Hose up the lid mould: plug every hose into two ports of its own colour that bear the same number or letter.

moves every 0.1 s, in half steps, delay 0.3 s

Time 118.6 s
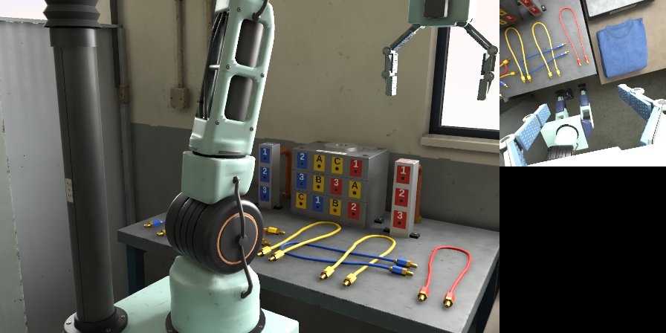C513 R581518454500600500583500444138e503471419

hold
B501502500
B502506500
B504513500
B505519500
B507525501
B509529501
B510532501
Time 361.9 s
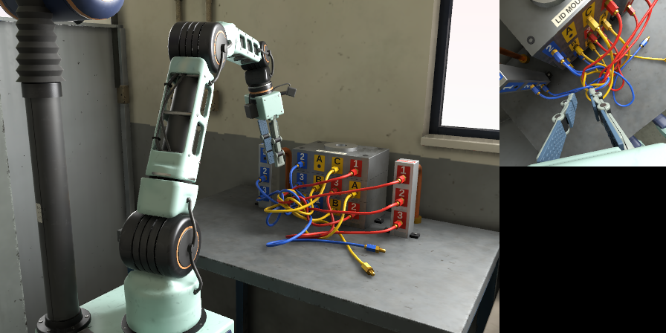C513 R520569567520597512547501412030e478496475

R564504434499532501500
R560506438497532500500
R557510444497532500500
R560512447499532499500
R559512454500532497500
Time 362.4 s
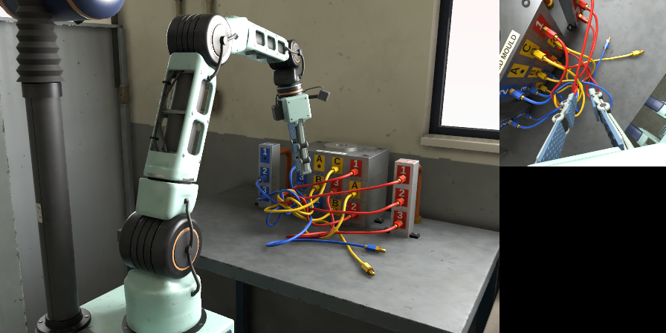C513 R538569547519598505519501402030e479494468

R559514456500532497500
R559518462500532497500
R562522468498532496500
R561536475497530494500
R561554480497530494500
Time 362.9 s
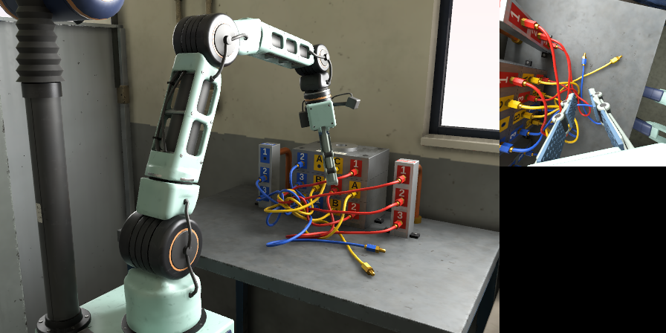C513 R554572533520598498488500401030e483494467

R558568488498526493500
R551578492498522493500
R537566496498516496500
R524542498498510496500
R511520500
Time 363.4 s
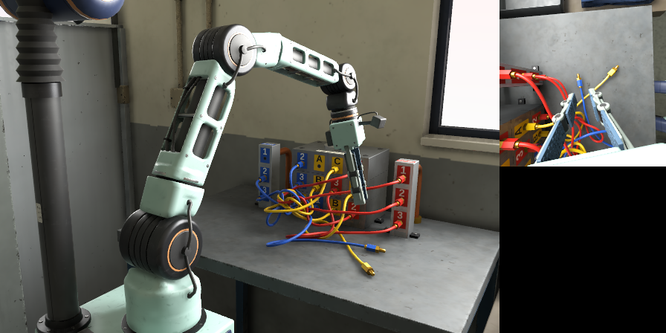C513 R570584527522597490461500408030e491499474

hold
hold
R500500500
R500502500
R501522501
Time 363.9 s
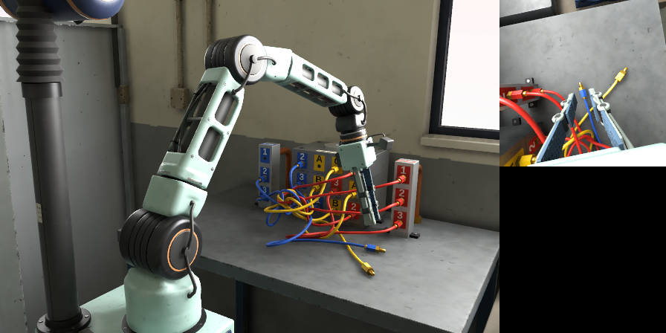C513 R576595526524596487453500412030e495503479

R500546503501498501500
R500558503501496501500
R501552501500496500500
R501546501500496500500
R502540504501496501500
R500530503
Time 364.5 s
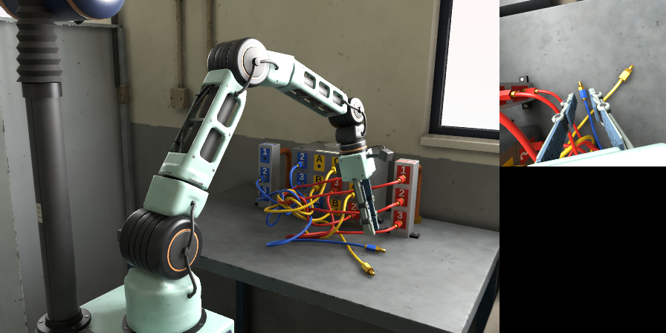C513 R576603526524596488455500411030e496504481

R500522500
R500512500
hold
hold
R500500500500500500470
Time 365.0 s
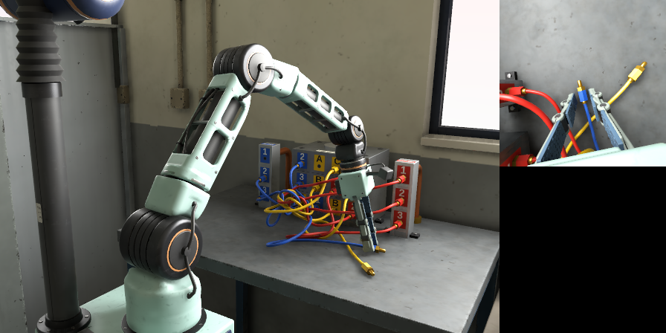C513 R576613527523597489457500410030e499507483

hold
hold
hold
hold
hold
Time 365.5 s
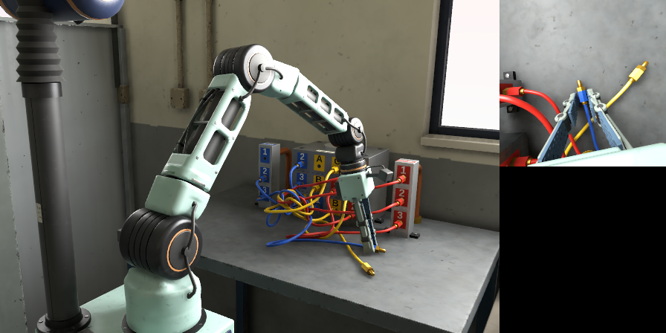C513 R576614527523597489457500410017e499507484

hold
hold
hold
hold
R496486496501496501500
